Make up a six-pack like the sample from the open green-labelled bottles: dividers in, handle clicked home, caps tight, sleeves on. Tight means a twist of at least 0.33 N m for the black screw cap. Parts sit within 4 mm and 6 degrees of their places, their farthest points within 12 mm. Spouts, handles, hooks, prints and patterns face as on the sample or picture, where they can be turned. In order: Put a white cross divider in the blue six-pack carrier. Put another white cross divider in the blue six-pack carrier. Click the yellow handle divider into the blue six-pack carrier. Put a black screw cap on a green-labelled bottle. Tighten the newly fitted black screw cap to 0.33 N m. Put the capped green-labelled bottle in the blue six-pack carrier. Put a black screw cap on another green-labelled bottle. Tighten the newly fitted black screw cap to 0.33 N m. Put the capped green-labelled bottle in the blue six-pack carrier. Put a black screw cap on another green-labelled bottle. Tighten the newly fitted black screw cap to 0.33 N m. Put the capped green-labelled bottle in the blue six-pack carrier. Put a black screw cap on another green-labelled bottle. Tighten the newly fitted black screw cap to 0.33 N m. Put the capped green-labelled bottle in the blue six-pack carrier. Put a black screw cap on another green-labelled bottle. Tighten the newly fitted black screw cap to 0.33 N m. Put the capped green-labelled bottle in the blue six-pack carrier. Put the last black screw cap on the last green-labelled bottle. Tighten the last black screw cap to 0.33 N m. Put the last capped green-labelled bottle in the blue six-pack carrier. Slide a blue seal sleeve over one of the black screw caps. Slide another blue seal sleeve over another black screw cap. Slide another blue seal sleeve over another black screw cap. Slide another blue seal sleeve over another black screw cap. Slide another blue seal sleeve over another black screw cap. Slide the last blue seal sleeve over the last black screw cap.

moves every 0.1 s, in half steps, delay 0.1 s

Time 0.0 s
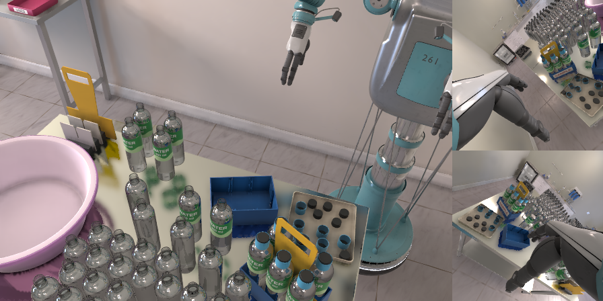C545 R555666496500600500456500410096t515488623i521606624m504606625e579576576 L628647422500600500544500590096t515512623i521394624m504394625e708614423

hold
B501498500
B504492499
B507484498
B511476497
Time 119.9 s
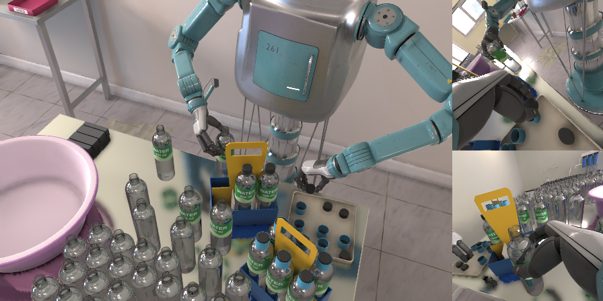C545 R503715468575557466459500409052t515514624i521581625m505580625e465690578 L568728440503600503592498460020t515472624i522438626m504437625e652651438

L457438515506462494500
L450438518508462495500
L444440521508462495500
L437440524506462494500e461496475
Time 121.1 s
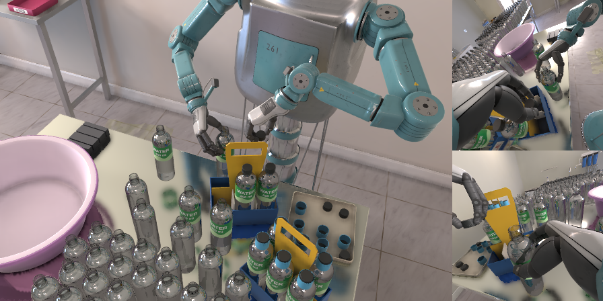C545 R503715468575557466459500409052t515514624i521581625m505580625e465690578 L525690457506598519592487538020t515472624i522438626m504437625e610649425

L428462528505462496500
L437476524505462496500
L447496521505462496500
L453512518505464496500
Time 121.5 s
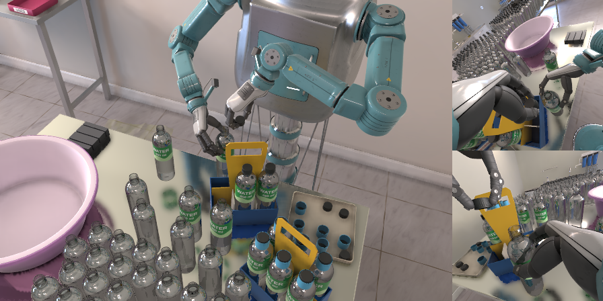C545 R503715468575557466459500409052t515514624i521581625m505580625e465690578 L511684462504597524577482561020t515472624i522438626m504437625e590647427

L458522514505464496500
L465528511505466496500
Rt499523496 L477532507502478497500e468510517
L491528504501490498500
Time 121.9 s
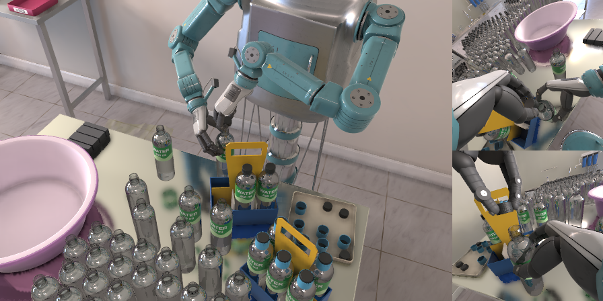C545 R503715468575557466459500409052t515514624i521581625m505580625e465690578 L504690465501596527561478576020t515472624i522438626m504437625e580650432

L497516501
hold
L500502500
hold
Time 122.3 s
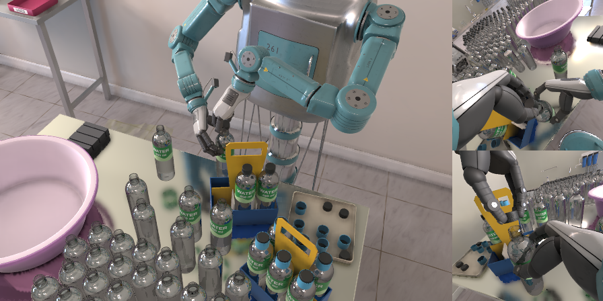C545 R503715468575557466459500409052t514514624i521581625m505581625e465690578 L503692465501596527560478577020t515472624i522438626m504437625e580651432

hold
hold
hold
L499502502
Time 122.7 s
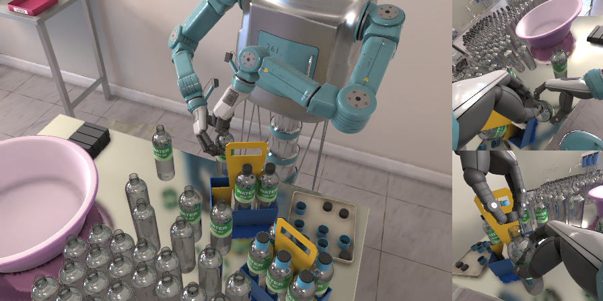C545 R503715468575557466459500409052t514514624i521581625m505581625e465690578 L504692465501596527560478577020t515472624i522438626m504437625e580651432

L496506502
L496510502501498498500
L497510501
Rt501523496 L499510502500500500500
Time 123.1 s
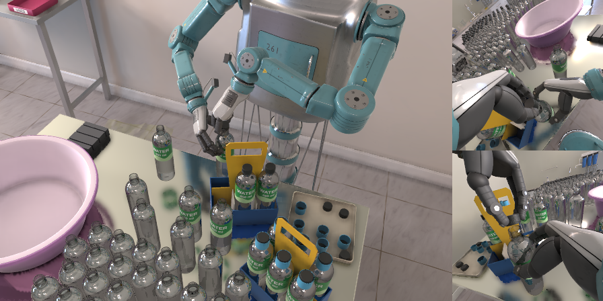C545 R503715468575557466459500409052t514514624i521581625m505581625e465690578 L503694465501596528559477577020t515472624i522438626m504437625e579651433

L500506504
L501504510
L500504512491500499500
L500504512476500501500
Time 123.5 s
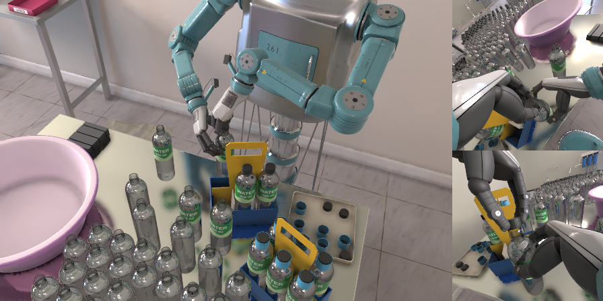C545 R503715468575557466459500409052t514514624i521581625m505581625e465690578 L503695467501597526559479578020t515472624i522438626m504437625e578652433

L500504512464500501500
L499506509462500500500
L498508506471500501500
L499508502
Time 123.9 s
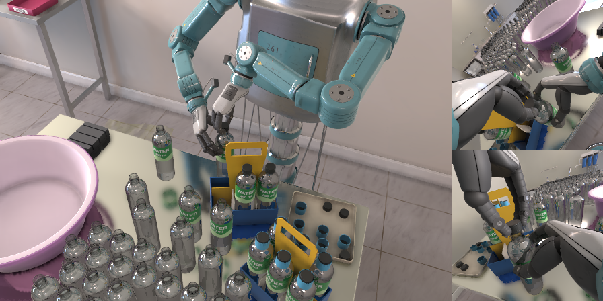C545 R503715468575557466459500409052t514514624i521581625m505581625e465690578 L503696468500600501559499580020t515472624i522438626m504437625e571650437

L501508498
L501510498
Rt502523496
hold
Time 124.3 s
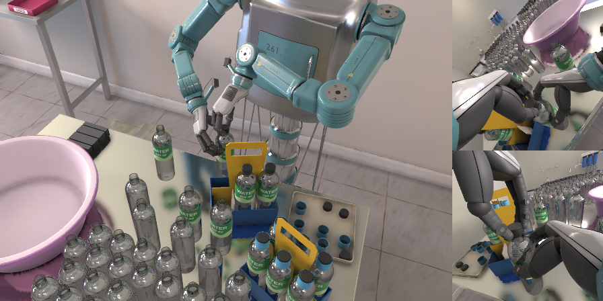C545 R503715468575557466459500409052t515514624i521581625m505581625e465690578 L503698468500600500559500580020t515472624i522438626m504437625e571651437

hold
Rt502526495i499484498m500491499 L499502502500540500500t503474491i499518493m501509496e528482478
Rt502529493i499482497m500490498 L501502503500580500500t503471490i498519493m501510496
L504502500500598500500i498520493
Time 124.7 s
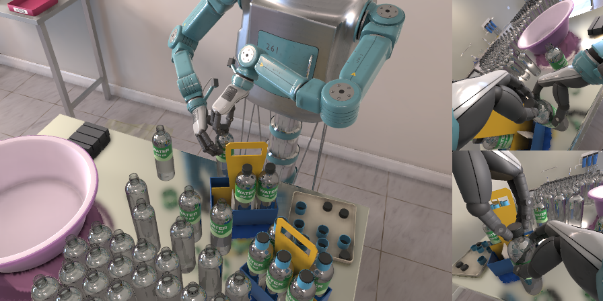C545 R503715468575557466459500409051t515514624i521580625m505580625e465689578 L503698468501600500579500561019t515472624i522438626m504437625e577648433

L504502500500600500500t503471489i498520492
Rm500489498 L503502502501600498500e557466470
L503502502503598499500
L502502501502590501500e520458487
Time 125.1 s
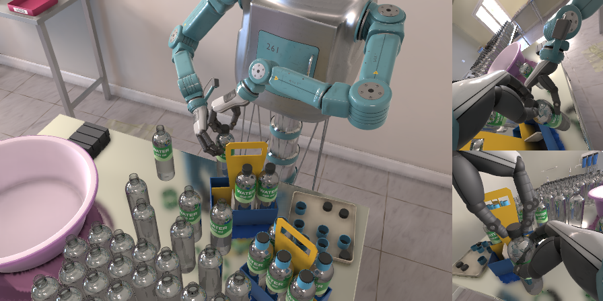C545 R503715468575557466459499409051t515514624i521580625m505580625e465690578 L504698468502600500600498494019t515472624i520437626m504437625e588641427

L503502499502582501500
L501502498502580501500
L501502498500580500500
L501502498500580500500
